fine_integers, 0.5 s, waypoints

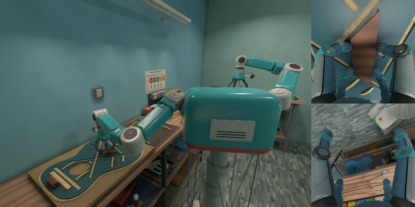R 371 -196 346, 0 0 -100, 0 100 0, 126, tips 0 -73 123, 72 0 123, 0 72 123, -72 0 123. L -75 666 61, 1 -2 -100, 94 34 1, 59, tips 0 37 123, 35 0 123, 0 -35 123, -36 0 123. Base. Camera -768 256 556, 95 14 -28, 14 -99 -2
37074,-19551,34571,-12,-31388,-21,12610,0,-7256,12321,7239,0,12327,0,7239,12327,-7238,0,12328,-7458,66572,6117,17953,25520,-116,5859,0,3665,12286,3506,0,12304,0,-3534,12284,-3598,0,12312,0,0,0

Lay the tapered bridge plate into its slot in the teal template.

37074,-19531,34576,-12,-31377,-18,12610,0,-7253,12323,7235,0,12329,0,7235,12329,-7235,0,12329,-7347,66618,5252,17838,25401,-363,4371,0,3250,12206,2949,0,12211,0,-2977,12169,-3009,0,12199,18,1,-1
